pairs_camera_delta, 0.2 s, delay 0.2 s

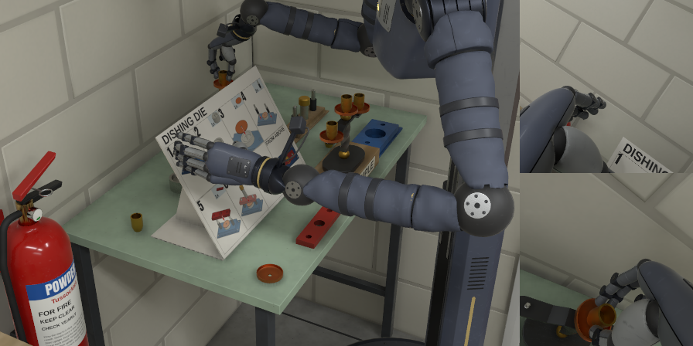R -101 -268 2037, 1 86 51, -77 -32 55, 24, tips 15 25 124, 24 62 126, 6 64 126, -10 40 66, -21 39 60. L -97 -59 1435, -42 -29 86, 89 8 46, 96, tips 15 12 123, 21 -106 124, 4 -106 125, -13 -107 122, -28 -104 102. Base. Camera 989, -2 -86 -51

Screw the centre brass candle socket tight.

R: position x=+1 y=+3 z=+1 grip=-19 thumb thumb_x=+1 thumb_y=+18 thumb_z=-5 index index_x=-1 index_y=-8 index_z=-3 middle middle_x=+0 middle_y=-9 middle_z=-4 ring ring_x=+0 ring_y=+0 ring_z=-3 little little_x=+1 little_y=+0 little_z=-3 | L: position x=+0 y=+0 z=+0 | base forward=+0 left=+0 turn_left=+0.0
